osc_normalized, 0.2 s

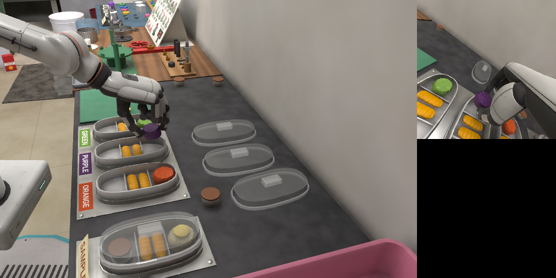R 520 120 76, 16 6 -99, 94 28 17, 26, tips 22 33 176, 21 99 178, 9 63 92, -14 60 81, -31 59 74. Base. Camera 666 -704 563, 1 84 -54, 100 -1 1

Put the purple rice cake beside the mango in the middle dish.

[0.014, -0.050, -0.017, 0.000, 0.000, 0.000, 0.83, 0.000, 0.000, 0.000, 0.000, 0.000, 0.000, 0.000, 0.000, 0.000, 0.000, 0.000, 0.000, 0.000, 0.000, 0.000, 0.000, 0.000, 0.000]
